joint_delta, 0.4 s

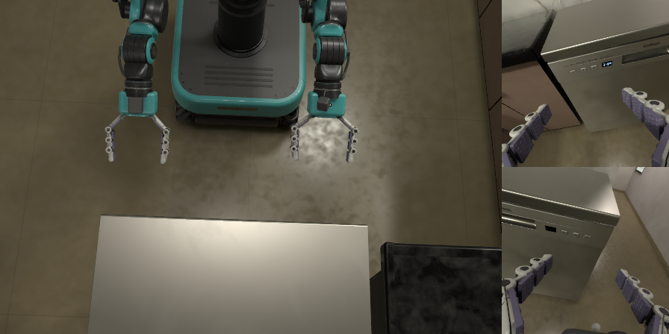R joints 7 47 162 11 32 -13, 708 -234 814, 85 0 -52, 0 -100 0, 106. L joints 3 44 163 5 32 -6, 694 202 824, 85 0 -53, 0 -100 0, 116. Torso joints 72. Camera 1224 -13 2239, -34 3 -94, -3 100 4

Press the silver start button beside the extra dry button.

R502474500502505498510 L500500499500501500501
